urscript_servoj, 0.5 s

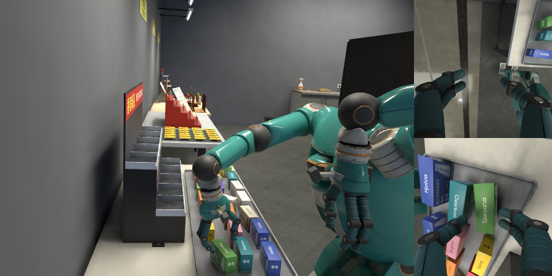R joints 110 -4 -72 28 91 -96 37, 480 141 800, -27 -8 -96, 91 30 -28, 56, tips 0 -37 146, 12 36 146, -12 36 146. L joints 72 136 -51 128 -59 76 -72, 302 437 992, 0 0 -100, 1 -100 0, 62, tips 0 40 145, 12 -39 146, -12 -39 146. Torso joints 410. Base. Camera 638 997 1293, -11 -97 -21, -99 10 6
servoj([1.9123, -0.0758, -1.2610, 0.4950, 1.5942, -1.6788, 0.6485]) # right
rq_move(142) # right
set_thumb([0.000, -0.037, 0.146]) # right
set_index([0.012, 0.036, 0.146]) # right
set_middle([-0.012, 0.036, 0.146]) # right
servoj([1.2590, 2.3757, -0.8887, 2.2312, -1.0233, 1.3235, -1.2530]) # left
rq_move(129) # left
set_thumb([0.000, 0.040, 0.145]) # left
set_index([0.012, -0.039, 0.146]) # left
set_middle([-0.012, -0.039, 0.146]) # left
set_torso([0.410])
set_base([0.000, 0.000, 0.0000])

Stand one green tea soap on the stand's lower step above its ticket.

servoj([1.8821, -0.1253, -1.2706, 0.4007, 1.5688, -1.6430, 0.5929]) # right
rq_move(175) # right
set_thumb([0.000, -0.028, 0.146]) # right
set_index([0.012, 0.027, 0.146]) # right
set_middle([-0.012, 0.027, 0.146]) # right
rq_move(130) # left
set_thumb([0.000, 0.040, 0.146]) # left
set_index([0.012, -0.038, 0.146]) # left
set_middle([-0.012, -0.038, 0.146]) # left
